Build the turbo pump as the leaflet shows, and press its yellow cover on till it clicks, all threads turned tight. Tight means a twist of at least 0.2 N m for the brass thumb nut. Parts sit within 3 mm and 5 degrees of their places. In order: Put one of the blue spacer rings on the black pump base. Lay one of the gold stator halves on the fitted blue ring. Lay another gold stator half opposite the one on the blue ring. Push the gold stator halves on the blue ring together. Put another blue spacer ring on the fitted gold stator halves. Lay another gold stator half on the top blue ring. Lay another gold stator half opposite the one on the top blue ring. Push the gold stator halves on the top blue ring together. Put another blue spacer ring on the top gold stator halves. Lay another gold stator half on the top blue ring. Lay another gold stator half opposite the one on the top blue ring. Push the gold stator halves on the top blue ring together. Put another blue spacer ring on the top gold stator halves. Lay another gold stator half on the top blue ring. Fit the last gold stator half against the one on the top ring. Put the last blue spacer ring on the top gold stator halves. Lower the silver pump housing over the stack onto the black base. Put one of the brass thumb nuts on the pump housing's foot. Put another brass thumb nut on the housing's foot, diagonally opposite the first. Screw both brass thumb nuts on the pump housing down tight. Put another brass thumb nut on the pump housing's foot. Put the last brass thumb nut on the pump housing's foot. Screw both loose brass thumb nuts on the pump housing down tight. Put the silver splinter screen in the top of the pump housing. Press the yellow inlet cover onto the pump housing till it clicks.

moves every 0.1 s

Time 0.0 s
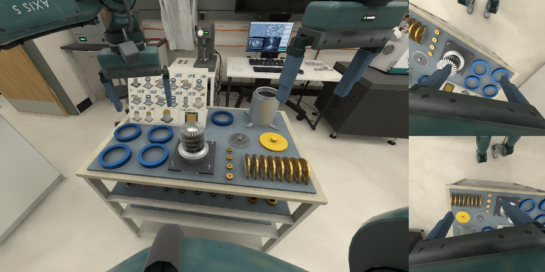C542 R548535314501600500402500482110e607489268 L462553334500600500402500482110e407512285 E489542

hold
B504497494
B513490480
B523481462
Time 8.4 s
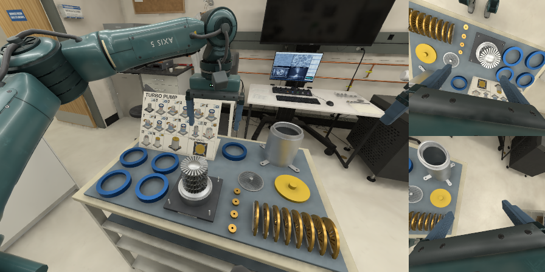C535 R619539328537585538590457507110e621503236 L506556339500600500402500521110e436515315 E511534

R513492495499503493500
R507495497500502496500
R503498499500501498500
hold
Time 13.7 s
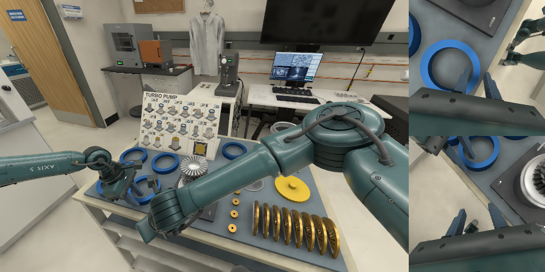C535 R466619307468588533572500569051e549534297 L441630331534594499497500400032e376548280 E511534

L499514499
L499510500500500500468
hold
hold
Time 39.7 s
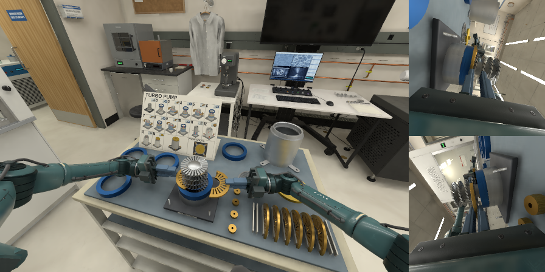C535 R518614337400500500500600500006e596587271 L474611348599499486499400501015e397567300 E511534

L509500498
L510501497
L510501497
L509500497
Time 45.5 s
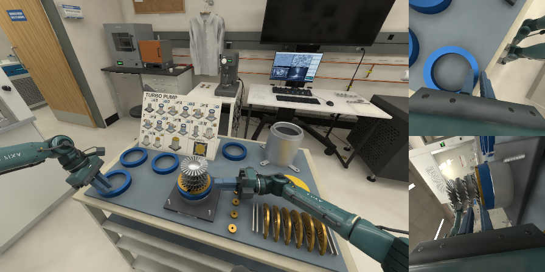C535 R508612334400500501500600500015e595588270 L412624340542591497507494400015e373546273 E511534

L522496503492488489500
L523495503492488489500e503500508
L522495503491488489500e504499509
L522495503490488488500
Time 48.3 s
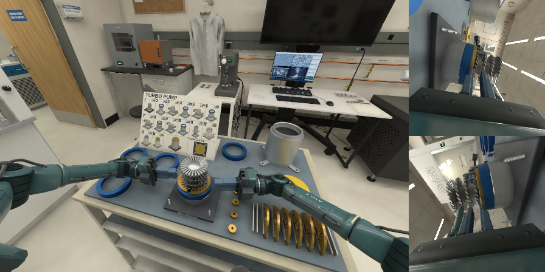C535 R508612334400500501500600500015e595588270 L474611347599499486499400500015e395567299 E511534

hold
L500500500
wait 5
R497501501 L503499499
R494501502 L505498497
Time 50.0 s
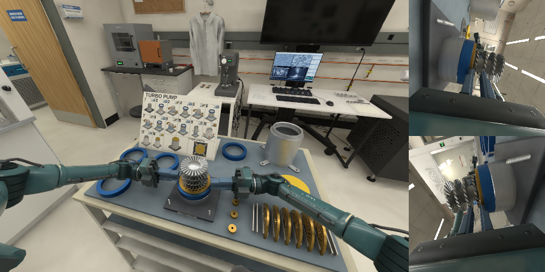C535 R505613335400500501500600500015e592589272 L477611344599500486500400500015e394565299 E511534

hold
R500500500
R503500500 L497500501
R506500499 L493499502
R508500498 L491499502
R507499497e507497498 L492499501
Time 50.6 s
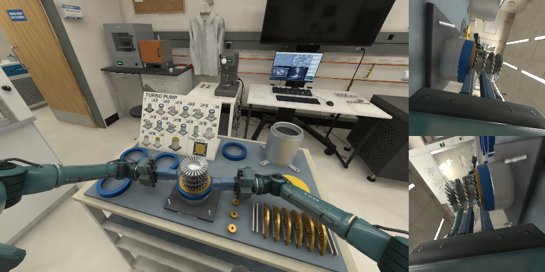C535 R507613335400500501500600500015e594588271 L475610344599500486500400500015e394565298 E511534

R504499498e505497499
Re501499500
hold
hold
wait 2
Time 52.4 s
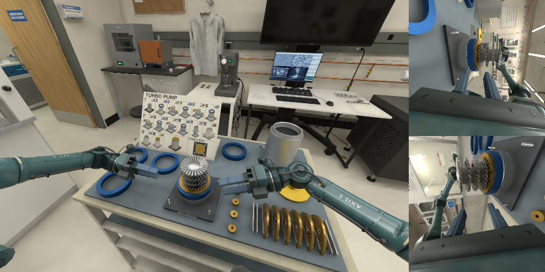C535 R512602323407536505536591520050e609582261 L456609344595528488522410463032e383555290 E511534

R463503485515501480500 L463502496525509517500
R457510485515499482500e485484528 L464505497524511517500
R456515483515497483500 L464507497523512518500
R458520484514494484500 L464510496522513518500
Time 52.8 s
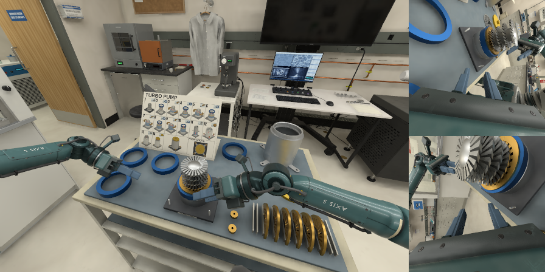C535 R494606315420559515559570540050e604574273 L440610342582556490533439429032e377549282 E511534

R462521487514491484500 L465512496521514518500
R464520494515489482500 L465515497520516518500
R465518503516487480500 L464517497519518519500
R466515510516486479500 L464518497517518518500
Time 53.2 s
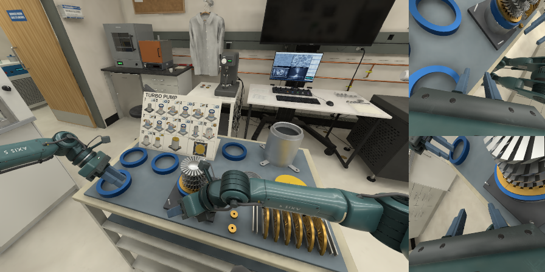C535 R477614313436574518565541564050e586572286 L424617341561579494525474407032e374547276 E511534

R467513514516485479500 L465519497515519518500
R473511514514486481500 L470517498512517516500
R478509512511488483500 L476513498509514514500
R484506508507491488500 L483509498506510510500
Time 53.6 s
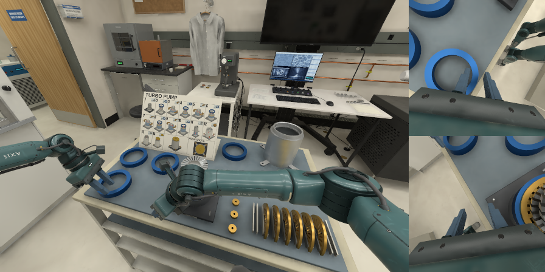C535 R465620319455586523556508582050e563564294 L411624340540592498503497400032e372547273 E511534

R489503505504494493500 L489505499503506506500
R495501503502497496500 L494503500501503503500
L498501500
hold
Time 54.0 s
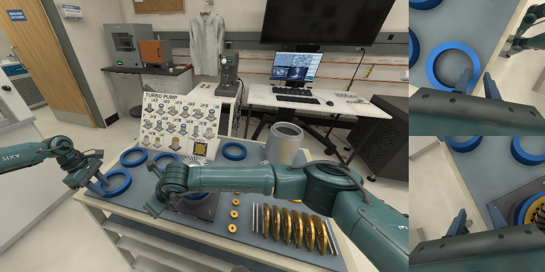C535 R462620320460589524552500586050e557562295 L408626340534594499497500400032e372547273 E511534

hold
hold
L501504500
L501508500
L501514499e501499505
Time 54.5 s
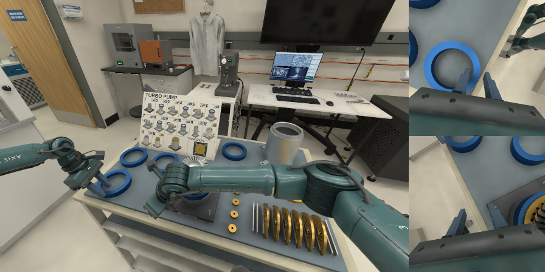C535 R462620320460589524552500586050e557562295 L408627340534594499498500400032e372547273 E511534

L501517499
L501514500
L500510499500500501468
L500505500
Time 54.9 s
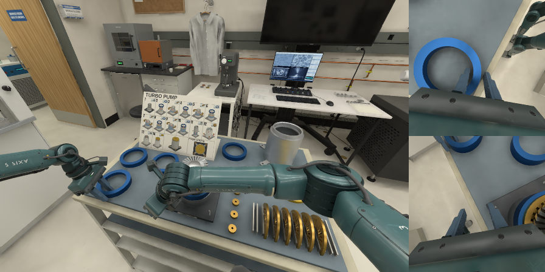C535 R462620320460589524552500586050e557562295 L408633339534594499498500400028e373547275 E511534

hold
hold
hold
hold
L500499500
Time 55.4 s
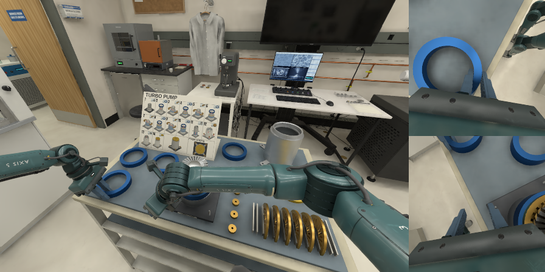C535 R462620320460589524552501586050e557562295 L408634339534594499498500400017e373547275 E511534

L500492500
L502484499500501500500
L510481494501507500500
L520482487501513500500
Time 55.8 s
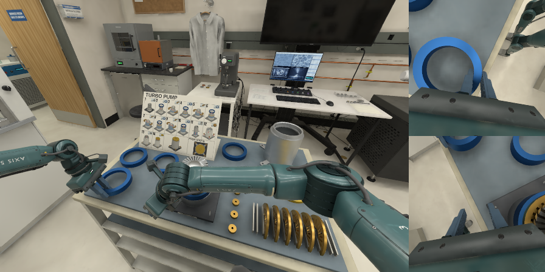C535 R462620320460589524552501586050e558562295 L411628337533594497490500400017e373546274 E511534

L531489479500521500500
L539496474500526500500
L539502473500526500500
L534504477500523499500
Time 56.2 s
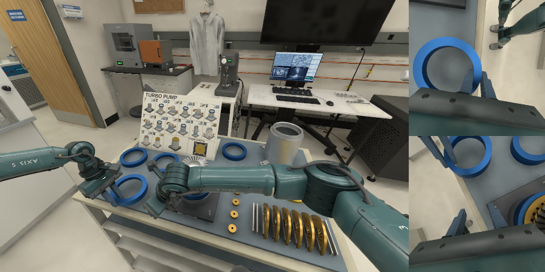C535 R462620320460589524552501585050e557562295 L427627326529594485455499411017e373546275 E511534

L520510486500514499500
L508515495
L501515500
L499512500500500499513
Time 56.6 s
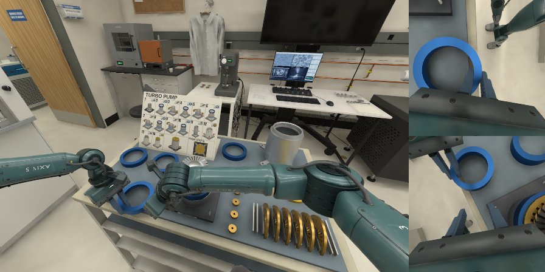C535 R462620320460589524552500586050e558562295 L431633324529594482448499415017e375548279 E511534

L500507500
hold
hold
L499498500
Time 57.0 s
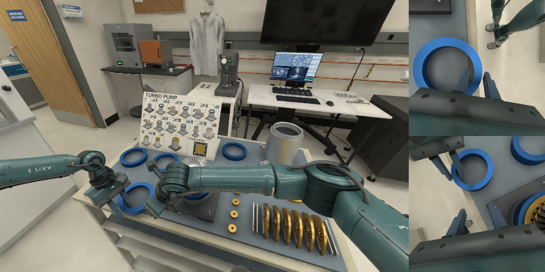C535 R462620320460589524552500586050e557562295 L431634324529594482448500415030e375549279 E511534

L499491500
L500482500500500500520
L499472503499500498500e496491495
L497468509498500496500
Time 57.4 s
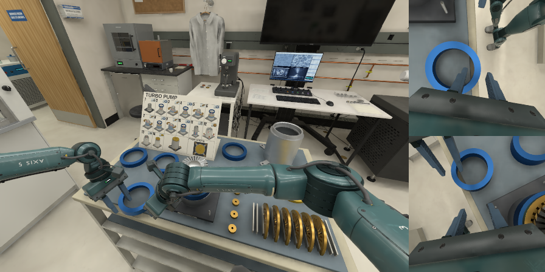C535 R462620320460589524552501586050e557562295 L430624325531593481448500415046e374546277 E511534

L490483524497500495500
R498501501 L484503537497500495500
R486506505 L483512540497500495500
R475511508 L485512535497500496500
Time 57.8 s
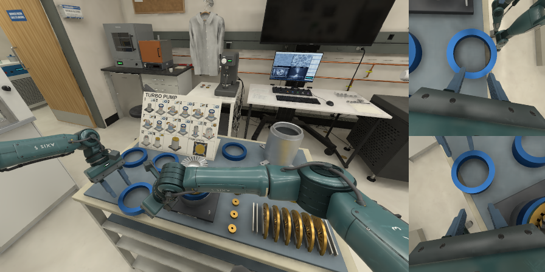C535 R458622322460589523552501586050e555563295 L424625340538589476448500415050e379547285 E511534

R477517512 L489508524499500497500
R486519514 L494505514500500498500
R494512509 L497502507
R498504503
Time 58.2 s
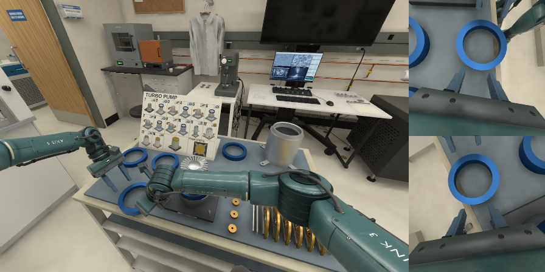C535 R452628326460589523552501586050e546566293 L421627346540588475448500415050e384549291 E511534

hold
R500500500
hold
hold
R500503501 L500504500
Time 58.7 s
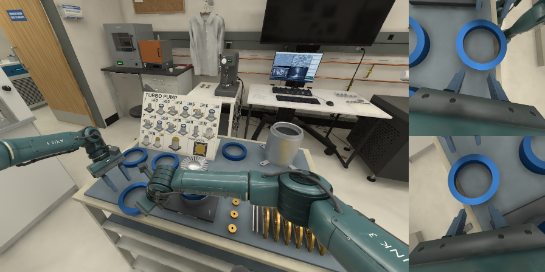C535 R452628326460589524552500586050e545567293 L421627346540588476448501415050e384549292 E511534

R500507501 L500508500
R500511502 L500511500
R499512503 L501512499
R498511503 L501511498
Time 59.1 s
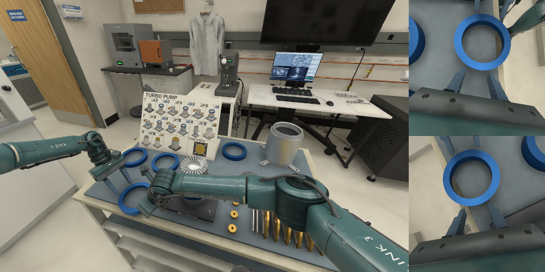C535 R452633327460589524552501586050e544569292 L421632345540588476448500415050e384551292 E511534

R498508502 L502508499
R496504502 L504505498
R494501504 L506502496
R493500504 L506500495
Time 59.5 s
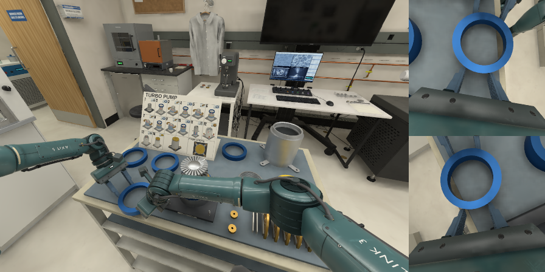C535 R451635328461589523552500586051e542570292 L422633345540589477448501414051e384552292 E511534

R493499505501500501500 L508500495
R493499505 L510500495
hold
R493496504 L510498495
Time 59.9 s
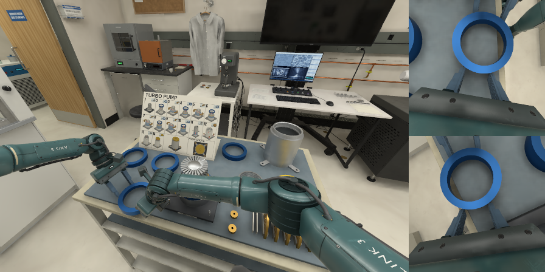C535 R451635328462590523551500586052e541570292 L422633345539590478449501414051e384551292 E511534

R493493504 L510494494
R492486504 L510488494
R492478503 L510482494
R493471503 L510476494e497490498
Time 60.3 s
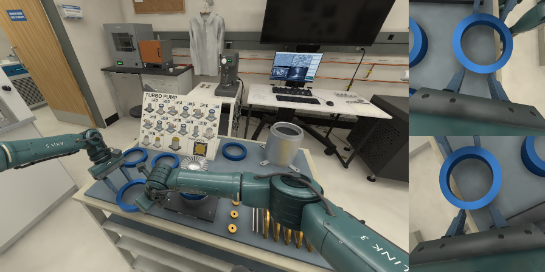C535 R451629328462590523551500586052e541567292 L422627345538590478449501414052e383550290 E511534

R494467503 L511472494
R494462503 L512467494
R495457504 L513461495
R498456504 L516459495
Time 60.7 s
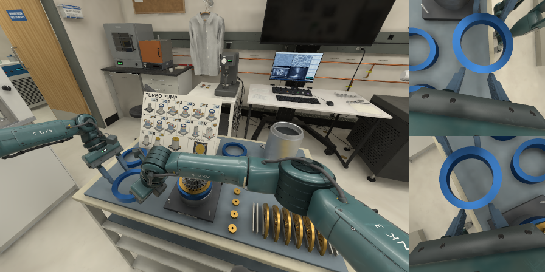C535 R452614329463590523552500586052e544560295 L424612345538590478449501414052e381545288 E511534

R502454504 L519458495
R507456504 L525460496
R513459505 L530462497
R520465506 L537468498
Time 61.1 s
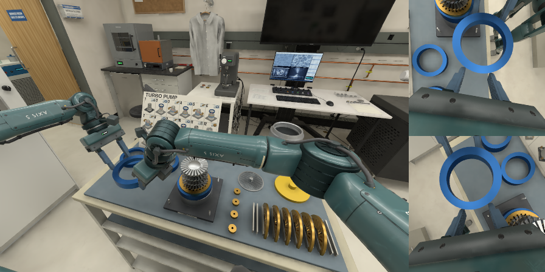C535 R459597329462590523552500585052e551551297 L431595345538590478449500414052e381541288 E511534

R526470507 L544473499498501497500e512489515
R531478507 L548481499
R533484507 L551487499
R534491507 L552493499
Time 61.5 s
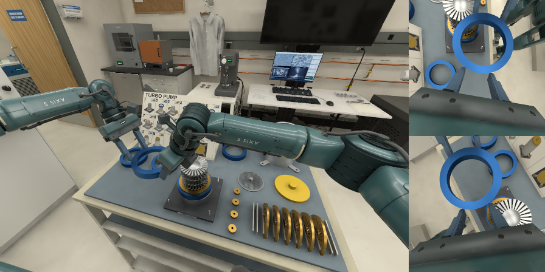C535 R476590331462590523552500585052e566547297 L447588347538590477449500414052e386537294 E511534

R535494507 L553496499
R535497507 L553499499
R532499507e531501490 L550501499e523496519
R528500506 L546503499
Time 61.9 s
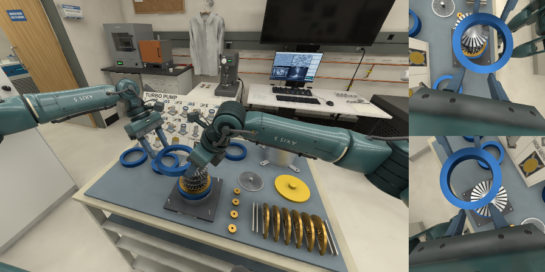C535 R494590333462590523552501585052e582548293 L465588349538590477449500414052e395536303 E511534

R523501506 L541503498
R517502505 L536503497
R512501504 L530502497
R506499504 L524502496
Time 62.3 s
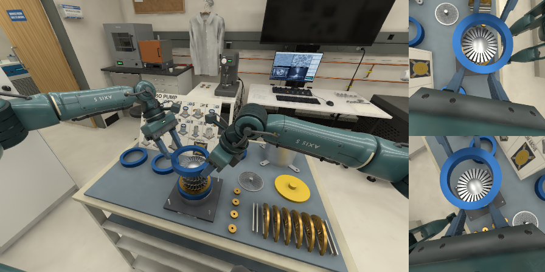C535 R504592334462590523552501585052e591549289 L476590350538590477449500414052e402535308 E511534

R500498503 L519501495
R496497503
R493497502
hold
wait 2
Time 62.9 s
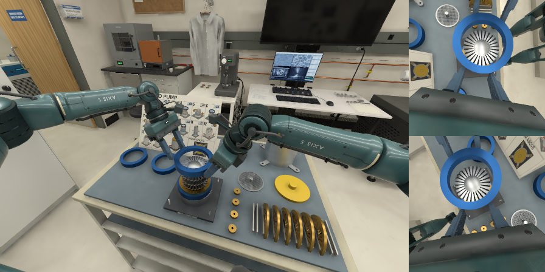C535 R506592334462590523552501585052e593549288 L477590350538590477448500414052e404536309 E511534

R492502502 L510504494
R491508502 L509510494
R491514502 L509516494
R492518503 L509520494
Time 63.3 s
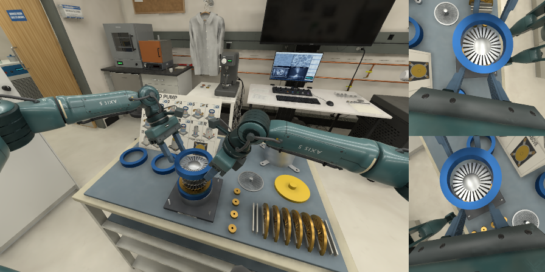C535 R506596334462590523552501585052e593551288 L477594350538589477448500414052e404537309 E511534

R492519503 L510522494
R492520503 L510523495
R492520503 L510523495
R492521503 L509523494
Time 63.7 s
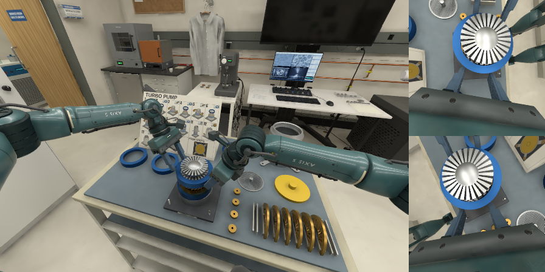C535 R506607334462590522552501585052e593557287 L477605350538589477449500414052e404542310 E511534

R491518503 L509521494
R492515503 L509518494e506506504
R492509503 L510513494
R492505503 L510508494
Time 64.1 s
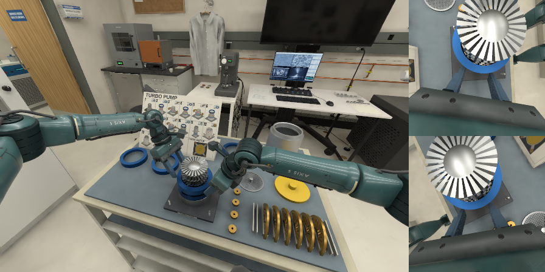C535 R506615333462590522552501585052e593561286 L477613350539589477449500414052e405545310 E511534

R491503503 L509506494
R492502503 L509505494
hold
hold
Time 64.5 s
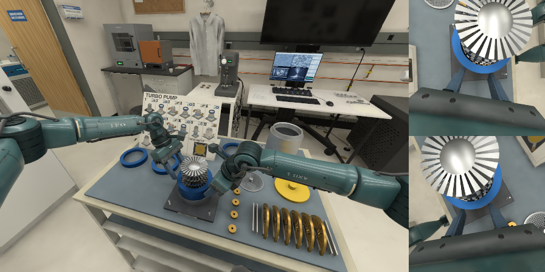C535 R506617334462590523552501585052e593562286 L477615350539589477449500414052e405546310 E511534

L510501494
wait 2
R496498501 L506500496
R501496499502500502469 L502499499498501498469
R507493495501500502500 L495494504499501498500
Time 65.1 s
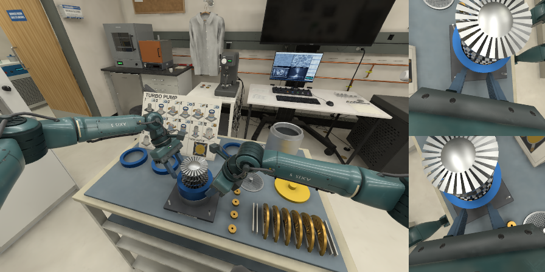C535 R506616333461589524552500585041e594562285 L477614350540589476448500415040e406546310 E511534

R516491491499502501500 L488488509500501499500
R532494487493509500500 L486474516503501500500
R545498486487517499500 L491461519506502500500
R553500484485521498500 L499459516508503500500
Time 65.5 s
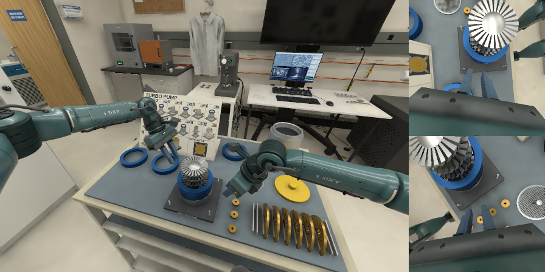C535 R522614327465592519566510574021e603560279 L472602357539590481446506416021e404542310 E511534

R554501483485522497500e529490477 L507463509509505501500
R555501483485522497500e527489476 L517469499510508502500
R555501483485522496500 L528475492510510502500
R554501484486522495500 L536480486511512503500e514481505
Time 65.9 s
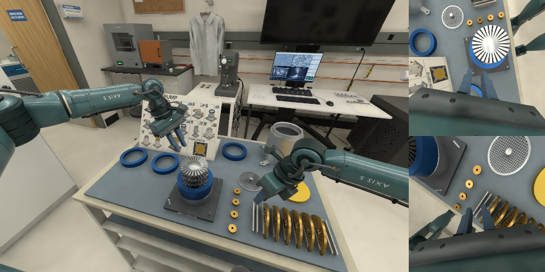C535 R546613319475596508588519544021e616556268 L482589356535593490435516426021e406535310 E511534

R553501484487522494500 L541484482511513504500e518480506
R554501483488523494500 L542488479510514505500e522486508
R554501484489523493500 L541493478510516505500e526488509
R554501484489523492500 L540499477509518505500
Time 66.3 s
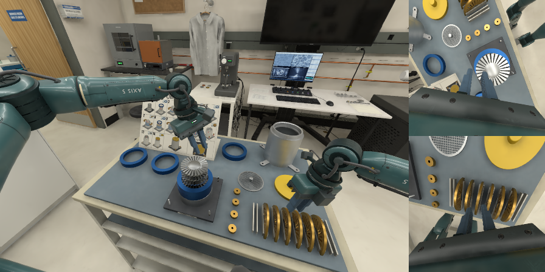C535 R570614312486599497599515507021e624553257 L500584346527596498418521446021e416528314 E511534

R554500484490523492500 L539505477508520505500
R547500486491520493500 L537512477506522506500
R541500488493518493500 L536519475505524506500
R528501492495512494500 L534525475505525506500
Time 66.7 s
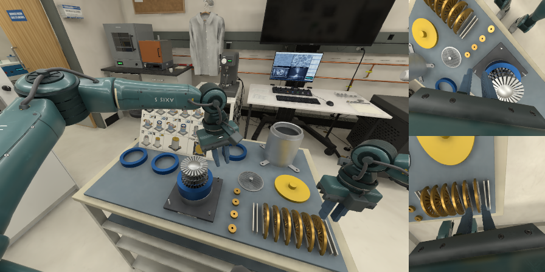C535 R590614306494599488597503476021e628550247 L516591335517598500404517480021e431527318 E511534

R517500495497507496500 L534528474504526506500
R508500498499503498500 L533528475502527507500
L534529474502527507500
R500500500 L533529475501526506500
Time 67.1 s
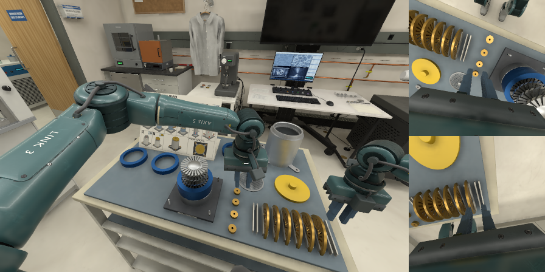C535 R593614305496599487596500472021e629550246 L531603324507600498402507521021e451532319 E511534

L533528476500523506500e546515494
L537528481499513505500e548517490
L538526487498502504500e548518486
L531521493497494503500
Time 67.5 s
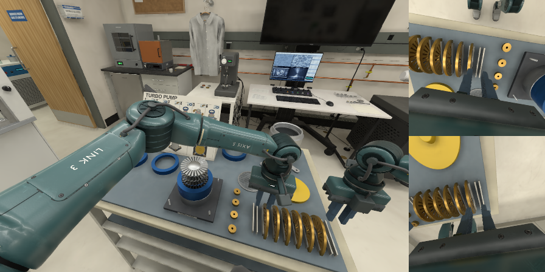C535 R593614305496599487596500472021e629550246 L547615316499600495406500535021e473540315 E511534

L521513498498491502500
L510506500499494500500
L503502500
hold
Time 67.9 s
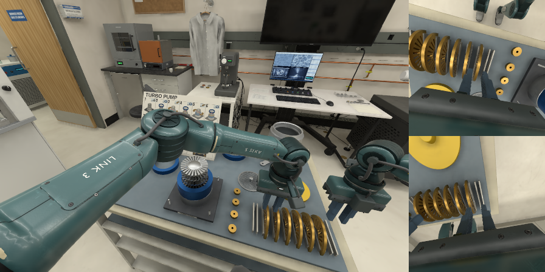C535 R593614305496599487596500472021e629550246 L551618316498600493404500528021e479544312 E511534

hold
hold
R495505501 L500504500
R491510503 L500508500
R489512504 L500512500
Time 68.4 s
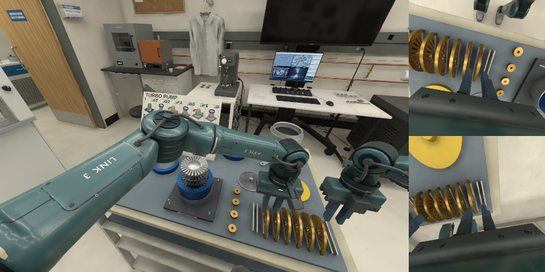C535 R591616305496599487596500472021e628551247 L551619316498600494404500528021e480545312 E511534

R490511503 L500513500
R494506501 L500512499
L500509499500500500479
R499500500 L500505500
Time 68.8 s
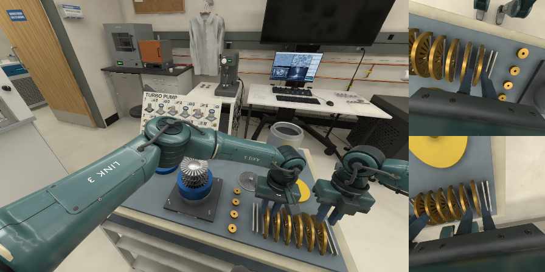C535 R588619306496599487596500472021e627552249 L551624316498600493404500528021e480548312 E511534

L500502500
hold
L500500500
hold
hold
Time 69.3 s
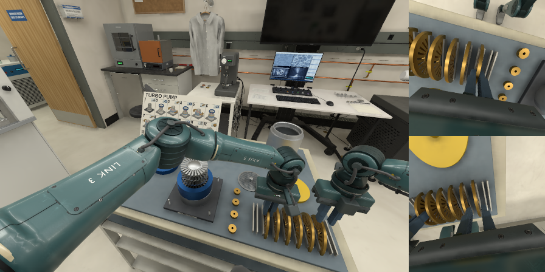C535 R588619306496599487596500472021e627552249 L551625316498600493404500528006e480548312 E511534

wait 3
L500499500
L500494500
L500486500
L500474499
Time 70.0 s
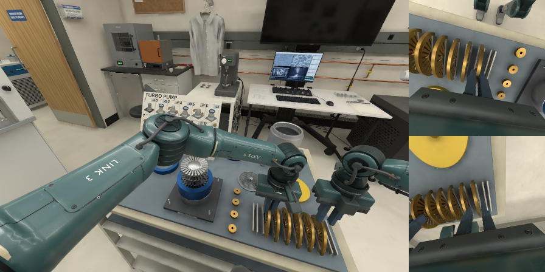C535 R588619306496599487596500472021e627552249 L551621316498600493404500528006e480546312 E511534

L498465499500498499500
L489467497499490496500
L479475494497482493500
L471480492496475490500
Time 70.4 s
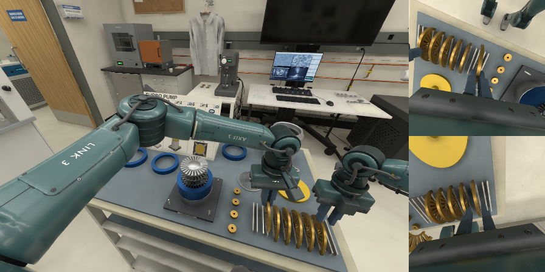C535 R588619306496599487596500472021e627552249 L544607314508599492401508509006e469538316 E511534

L467485491494471489500
R500500500 L465487490492470489500
L465487490490470489500
L464487491488470489500e436495497
